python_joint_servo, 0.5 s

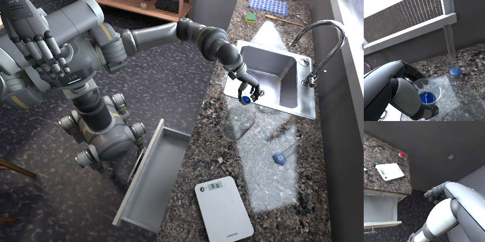R joints 160 20 -71 93 -74 112 -102, 432 -2 783, 0 0 -100, 100 0 0, 81, tips 13 -10 103, 18 89 104, 3 90 105, -11 90 102, -24 88 86. L joints 124 81 -90 94 61 -70 75, 648 527 503, 35 -14 -93, -58 -81 -10, 40, tips 12 -13 104, 17 -65 105, 4 -66 105, -10 -62 102, -23 -61 91. Torso joints 197. Camera 852 15 1070, -40 35 -85, 58 81 6
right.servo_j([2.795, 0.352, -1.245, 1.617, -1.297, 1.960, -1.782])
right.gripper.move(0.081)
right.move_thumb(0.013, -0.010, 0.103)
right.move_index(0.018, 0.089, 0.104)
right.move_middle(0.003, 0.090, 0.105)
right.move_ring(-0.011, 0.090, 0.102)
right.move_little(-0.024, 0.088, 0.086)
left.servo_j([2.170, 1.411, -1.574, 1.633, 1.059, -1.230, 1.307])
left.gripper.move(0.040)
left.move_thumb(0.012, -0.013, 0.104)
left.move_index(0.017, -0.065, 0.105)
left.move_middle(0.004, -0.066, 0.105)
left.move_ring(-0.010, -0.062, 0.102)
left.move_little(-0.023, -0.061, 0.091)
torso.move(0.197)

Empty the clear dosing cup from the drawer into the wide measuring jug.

left.servo_j([2.167, 1.386, -1.576, 1.617, 1.030, -1.269, 1.278])
left.gripper.move(0.026)
left.move_thumb(0.012, -0.025, 0.102)
left.move_index(0.018, -0.058, 0.104)
left.move_middle(0.004, -0.063, 0.105)
left.move_ring(-0.011, -0.061, 0.102)
